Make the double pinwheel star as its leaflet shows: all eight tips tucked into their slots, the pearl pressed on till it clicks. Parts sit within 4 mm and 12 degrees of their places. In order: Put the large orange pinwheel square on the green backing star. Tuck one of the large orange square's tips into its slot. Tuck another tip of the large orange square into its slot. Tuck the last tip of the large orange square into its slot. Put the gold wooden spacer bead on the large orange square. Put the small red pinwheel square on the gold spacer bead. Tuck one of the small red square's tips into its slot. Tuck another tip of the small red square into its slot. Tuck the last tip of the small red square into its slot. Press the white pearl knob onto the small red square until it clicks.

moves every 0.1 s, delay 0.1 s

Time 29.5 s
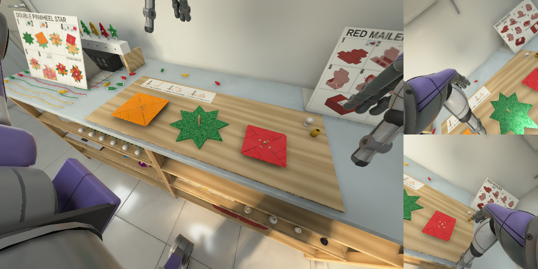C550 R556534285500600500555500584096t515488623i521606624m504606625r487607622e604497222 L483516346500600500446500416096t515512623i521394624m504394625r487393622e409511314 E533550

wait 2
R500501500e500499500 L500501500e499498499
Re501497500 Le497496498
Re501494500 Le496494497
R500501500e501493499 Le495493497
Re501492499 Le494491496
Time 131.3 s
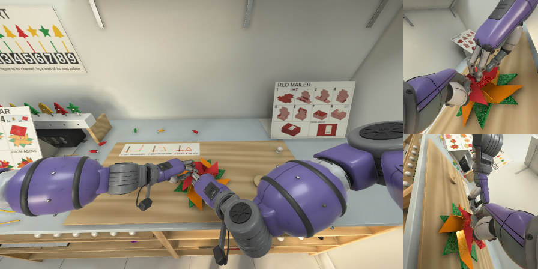C541 R505610308513588546425478563013t527579596i523606624m507606625r490541566e584545293 L482615321522596515429526435014t527422596i526393624m505392625r490460566e389548270 E500541

R501509500495501505500
R501507500494500506500e509499494
R499505499495500506500e507498496
R498504498495501505500
R496503497495501504500i501500500
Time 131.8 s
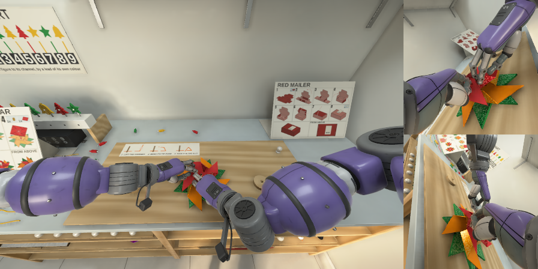C541 R505613308505592540429476566013t527579596i523607624m504607625r490541566e588546290 L482616321522596515429526435014t527422596i526393624m505393625r490460566e389549271 E500541

R496501497m502498500
R497501498498499501500i500499500m502499500
R498501498
hold
Li498503501
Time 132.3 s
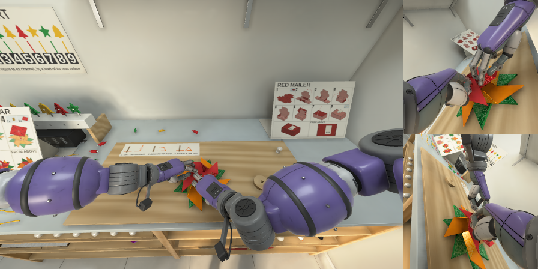C541 R504614307503593537430475567012t527579596i524605624m503607625r490541566e589547289 L482615321522596515429526435014t527422596i526393624m505393625r490460566e389549270 E500541

R500501500 L499503500
R502502503 L501500501
R503496504 L502492501
R502484502 L501480501m501503501
R501472501e503478502 L500470501500500501500i498499500m502498500
R500467500e503474502 L500465499
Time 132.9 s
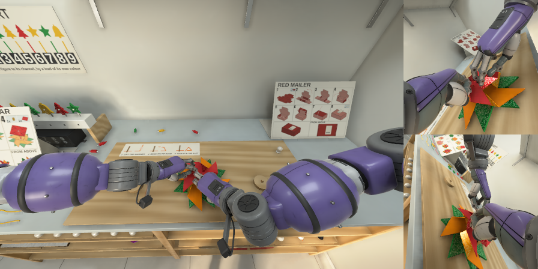C541 R505611308502593536430476567012t527579596i524605624m506607625r490541566e591544289 L482611321521597514429525434010t527422596i524396625m505397626r490460566e389546271 E500541

R500472500e502479501 L500471499
R500487500 L500486500
hold
hold
hold
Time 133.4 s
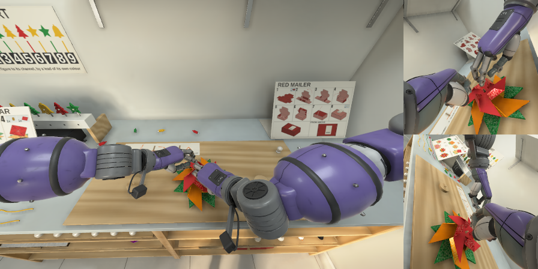C541 R505600308502593536429476567012t527579596i524605624m506607625r490541566e592536289 L482600321520597514429525434013t527422596i523394624m506394626r490460566e388539271 E500541

R512494507498501500500t492462525i500489502m500494501 L493500500501496500500
R526488515496503501500t488440529i500484502m500488501 L484501499502492499500
R540486523493504500500t489445523i500484501m500488500e538473468 L477502497503489499500
R547489528491505499500i500489500m500489500e536470465 L473503496504486499500
R551495531489505498500i500489500m500489500 L470503497504485499500
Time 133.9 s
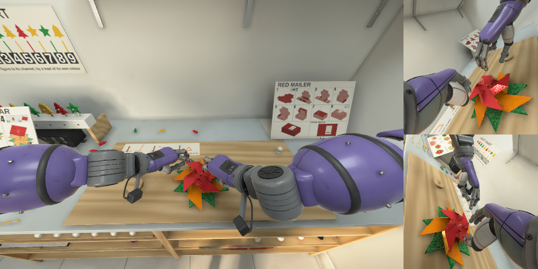C541 R515597313504595531432480570049t517530624i524590626m506596626r490541566e602529281 L476601320520596519436527428013t527422596i523394624m507394626r490460566e384541265 E500541

R551502531488505496500i500488500m500488500e520486474 L471504498504486498500
R552504532488506496500m500488500e514496480 L476503498503488499500
R552506532488506496500m500489500e510500486 L483502498502491499500
R552506532489505497500t500505499m500499499e507503490 L490501499502495500500
R552507531491504498500t501516497i499493499m500496498r500500498 L495501500501498500500
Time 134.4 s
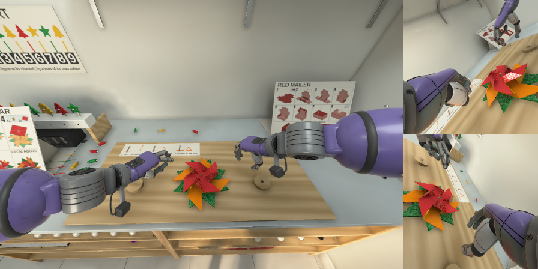C541 R543597329511599509439499579044t515519624i524576625m506579626r490541566e612523268 L463602319516594529455533417013t527422596i523394624m507394626r490460566e379543253 E500541

R554507530493504500500t500501500i500498500m500498500r500499500
R553507529496504501500t500494501i500501500 L500501500
R554507529498504502500r500500501
R554507530500503504500
R554507530501503505500 L500500500
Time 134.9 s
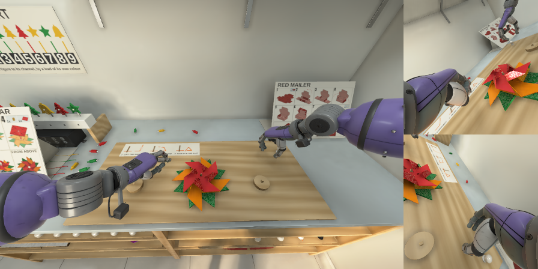C541 R572601345510599497445508583040t515520624i523575625m506575625r490540566e614526266 L461602319516594530457534417013t527422596i523394624m507394626r490460566e378543252 E500541

R552507528502503505500
R544506523502503505500
R531504517502502503500
R518502510502501501500
R509501505e497499505
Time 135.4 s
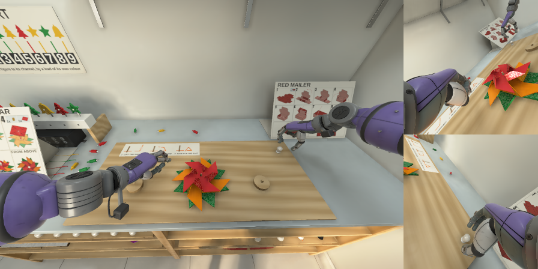C541 R595604358501600499449501586042t515518624i523575625m506575625r490540566e612534269 L461602319516594530456534417013t527422596i523394624m507394626r490460566e378543252 E500541

R504501502e499498501
Re500500500
hold
hold
hold
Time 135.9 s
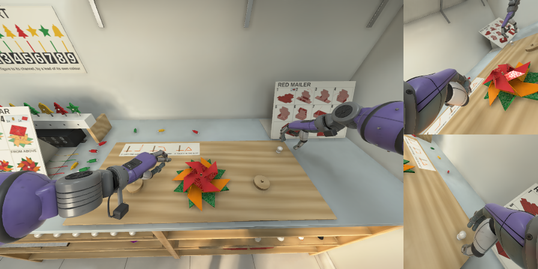C541 R598604359501600500449500586042t515518624i523575625m506575625r490540566e611534270 L461602319516594530456534417013t527422596i523394624m507394626r490460566e378543252 E500541

hold
hold
R500500499
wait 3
R497506505t500506500i500495500m500495500
R494512509500500501500
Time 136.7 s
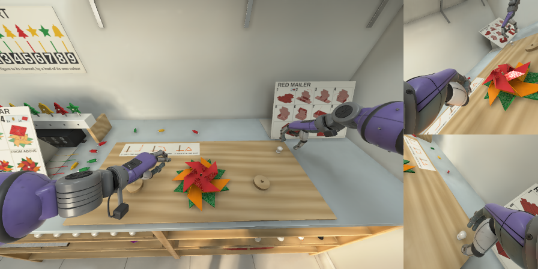C541 R598604359501600500449500586042t515518624i523575625m506575625r490540566e612534270 L461602319516594530456534417013t527422596i523394624m507394626r490460566e378543252 E500541

R492518510i500495500m500495500
R494521509t500504499m500498499
R496524507t501514497i500494499m500493498r500500498
R498525503t500502500i500499500m500498500r500500501
R499519501t500508498i500495499m500495499r500500499
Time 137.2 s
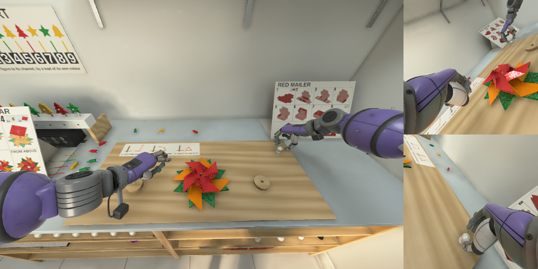C541 R595614363500600500449500586026t516527624i523569625m506569625r490540565e607540275 L461602319516594530456534417013t527422596i523394624m507394626r490460566e378543252 E500541

R500511500t499493501i500502500m500503501r500500501
Rt499494501
Ri500503501
Rt500497501
hold
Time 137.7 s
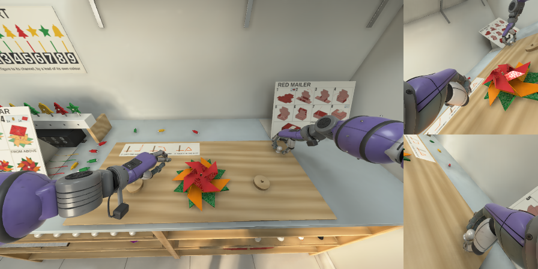C541 R595619364500600500449500586029t515525624i523569625m506569625r490540566e605544276 L461602319516594530456534417013t527422596i523394624m507394626r490460566e378543252 E500541

Rt500503500i500497500m500498500
R500501500t500506500i500494500m500495500
R500502501
Rt500505500i500494500m500495500
R500501500t500504500i500494500m500495500
R500501500t500504500i500494500m500495500
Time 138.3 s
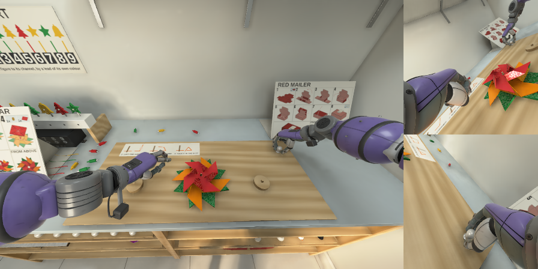C541 R595620364500600500449500586017t515531624i524562626m506563625r490540566e605544277 L461602319516594530456534417013t527422596i523394624m507394626r490460566e378543252 E500541

Rt500504500i500494500m500495500
R500502500t500499500i500499500m500495500
Rt501506498i499497498m500498499
Rt501512497i499495498m500497498r500500497
R500499500t501512496i499495498
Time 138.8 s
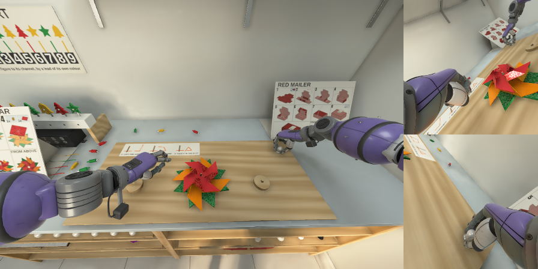C541 R595620364500600500449500586011t515532624i524558625m506559625r490540566e604544277 L461602319516594530456534417013t527422596i523394624m507394626r490460566e378543252 E500541

R500498500t501510497m500497498r500500497
R500495500i499493498m500495498r500500497
R500488500e503490498
R500478500r500500497e505483498
R495467498500498500500t501510497r500501497
